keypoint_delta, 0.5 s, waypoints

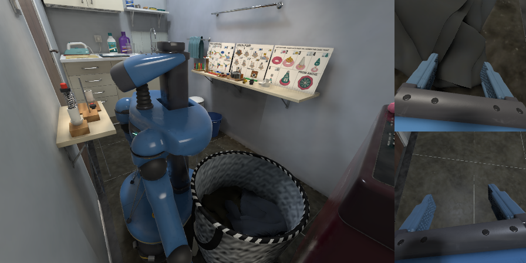R -590 644 1355, -38 67 64, 69 -26 68, 94. L 147 1087 -44, 29 76 -58, -91 3 -42, 76. Base. Camera 1135, 1 49 87, 100 -2 0

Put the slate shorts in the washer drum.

R500500500500500500500500500 L493522513509501504491501496 B500500500
